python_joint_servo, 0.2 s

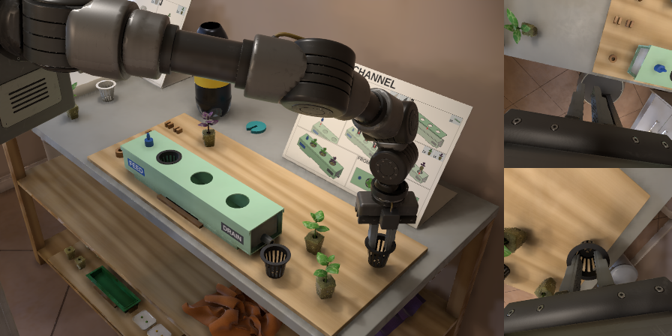R joints 77 63 -121 60 -49 14 -121, 441 -660 879, 0 -1 -100, 58 -82 1, 21. L joints 107 23 -122 125 -60 -1 -2, 420 179 1054, 0 0 -100, -17 -99 0, 13. Torso joints 878. Base. Camera -425 -947 1682, 67 47 -57, 58 -82 0
right.servo_j([1.339, 1.095, -2.104, 1.045, -0.858, 0.240, -2.112])
right.gripper.move(0.021)
left.servo_j([1.871, 0.404, -2.128, 2.186, -1.056, -0.015, -0.039])
left.gripper.move(0.013)
torso.move(0.878)
base.move(0.000, 0.000, 0.000)

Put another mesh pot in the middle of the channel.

right.servo_j([1.490, 1.172, -2.094, 1.173, -1.000, 0.184, -2.119])
right.gripper.move(0.023)
left.servo_j([1.871, 0.404, -2.129, 2.187, -1.056, -0.016, -0.038])
base.move(0.000, 0.000, 0.001)
